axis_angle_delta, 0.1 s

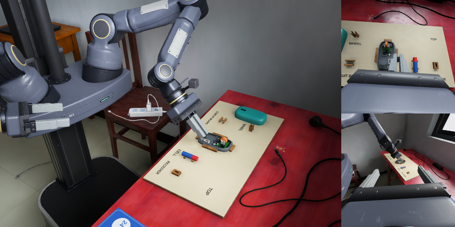R 395 -195 245, 35 91 -21, 93 -31 19, 110. L 569 153 70, 68 10 -73, 14 -99 0, 6. Camera 1050 -440 661, -60 57 -56, 71 70 -5

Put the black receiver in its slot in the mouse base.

right position: 0.0 0.0 0.0; rotation: -0.54 -0.59 -0.59 0.1
left position: -0.4 2.3 -0.8; rotation: -0.01 0.04 1.00 2.2; gripper: 0.0
